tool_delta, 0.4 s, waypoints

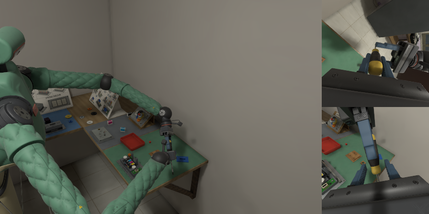R 95 960 1145, 31 47 82, 92 -35 -15, 52. L 90 937 1174, 15 72 -68, -34 -61 -72, 29. Base. Camera 1177, 2 49 87, 100 -4 0

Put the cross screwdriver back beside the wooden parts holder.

R500501500500500500460 L500500500500500500471 B500500500
